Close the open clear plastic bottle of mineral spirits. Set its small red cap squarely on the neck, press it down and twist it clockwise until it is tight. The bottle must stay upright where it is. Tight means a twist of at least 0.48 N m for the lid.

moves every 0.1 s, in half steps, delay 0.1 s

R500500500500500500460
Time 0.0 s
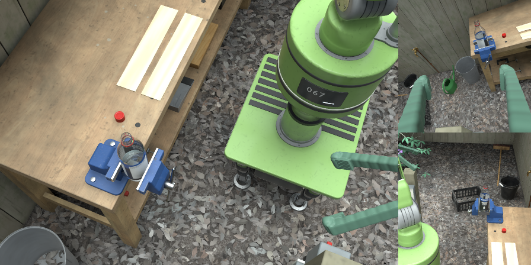C564 R572713320420559510529524593140e624627400

R498502502498500500460
R495504506496502500460
R485506513494504499500
R478510520490508497500
R466516531486510497460
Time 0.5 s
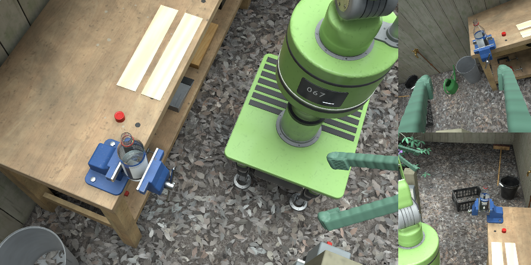C564 R570714322420560509531528591129e623626401

R459522538482512498460
R450526546478516496460
R440532555473520494460
R431538564469524493464
R424542573465528491500
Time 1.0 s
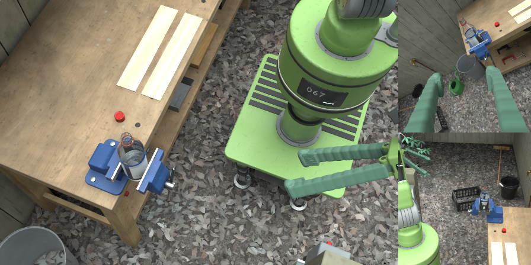C564 R555723337424565508547546575080e615619413

R416546577463530491500
R412548578463532491500
R412550580463532491500
R412550580463534493500
R414552579465534491500
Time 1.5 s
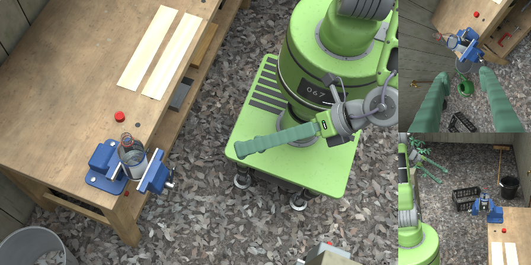C564 R531736358432573505569562537062e606615426

R412554578465534491500
R410552578465536491500
R412552578467538491500
R412554576469538493500
R412558574469538493500
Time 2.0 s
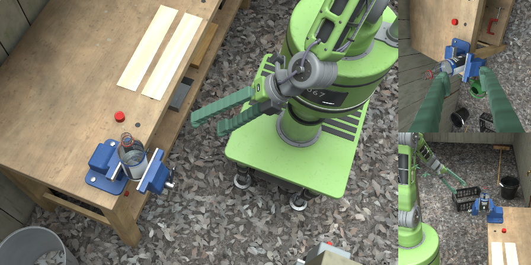C564 R507752380440580502580560491062e596615431

R410560574469538491500
R410560576471538490500
R410560574471540490500
R411562570473540490500
R411566570475540490500
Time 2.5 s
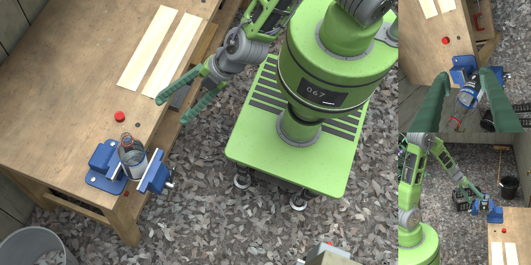C564 R486767398449586499575544451062e580619432

R409568568475542490500
R415564559477540492500
R426558550479534494500
R433554544483532493500
R435554540485530491500
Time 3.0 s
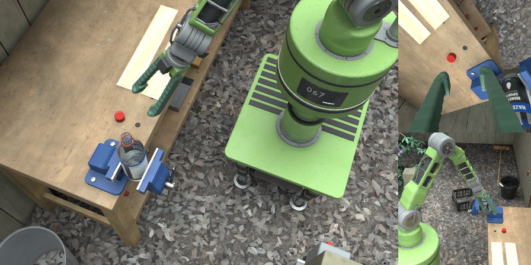C564 R464787416457590496552521418062e552633436

R437558537485530491500
R441560533485530493500
R448558528485528493500
R457554520488524495500
R465550515490522495500
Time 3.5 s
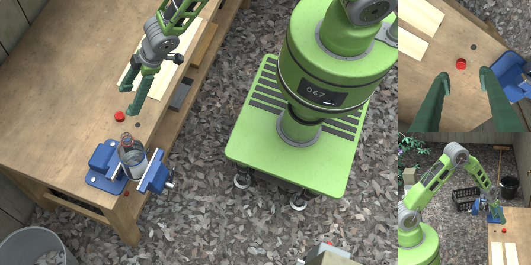C564 R449803423464593494530506405062e535648440

R475544508492518497500
R482536505494514499500
R490526501496508498500
R494516499498506500500
hold
